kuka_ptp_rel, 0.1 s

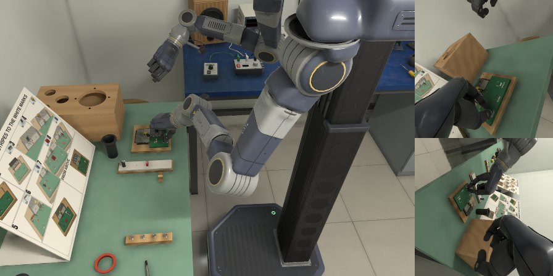R joints -73 -26 97 93 77 -74 -128, 440 -329 147, 68 -5 -73, 7 100 0, 9, tips 18 30 107, 18 64 108, 7 43 74, -10 40 66, -22 39 60. L joints 9 29 -90 78 -10 -51 57, 403 -120 37, 14 -2 -99, -82 56 -13, 0, tips 15 -39 124, 16 -55 125, 7 -45 66, -10 -42 58, -22 -41 53. Torso joints 710. Base. Camera 309 741 855, -5 -72 -69, -100 6 1

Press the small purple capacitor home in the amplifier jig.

L: SET_thumb({thumb_x 0.0, thumb_y -1.9, thumb_z 0.0})
L: SET_ring({ring_x 1.1, ring_y -0.7, ring_z -1.2})
